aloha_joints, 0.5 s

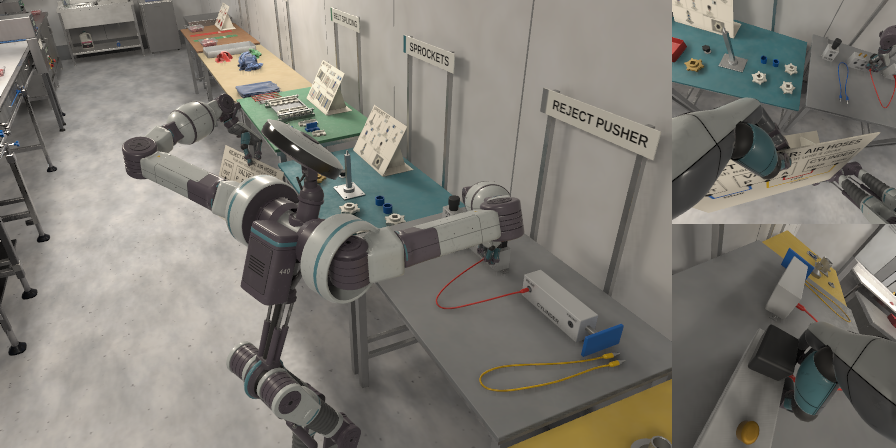R joints 115 25 -112 76 -88 102 -13, 769 -185 41, 1 9 -100, -47 -88 -8, 0, tips 21 43 132, 27 70 135, 9 56 78. L joints 83 119 -57 100 134 -89 6, 319 644 362, -42 -57 -71, -86 0 50, 0, tips 20 -48 152, 27 -65 154, 6 -66 154. Torso joints 486. Base. Camera -731 -1092 1240, 55 66 -51, 74 -67 -6
[1.453, 2.072, -1.002, 1.749, 2.332, -1.561, 0.109, 0.00, 0.020, -0.048, 0.152, 0.027, -0.065, 0.154, 0.006, -0.066, 0.154, 2.002, 0.440, -1.961, 1.330, -1.535, 1.776, -0.229, 0.00, 0.021, 0.043, 0.132, 0.027, 0.070, 0.135, 0.009, 0.056, 0.078, 0.486, 0.000, 0.000, 0.000]

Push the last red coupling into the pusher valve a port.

[1.451, 2.071, -0.999, 1.748, 2.332, -1.565, 0.111, 0.00, 0.026, -0.081, 0.137, 0.029, -0.044, 0.144, 0.007, -0.055, 0.149, 2.002, 0.440, -1.960, 1.328, -1.534, 1.777, -0.233, 0.01, 0.021, 0.042, 0.132, 0.027, 0.071, 0.135, 0.009, 0.056, 0.078, 0.486, 0.000, 0.000, 0.000]
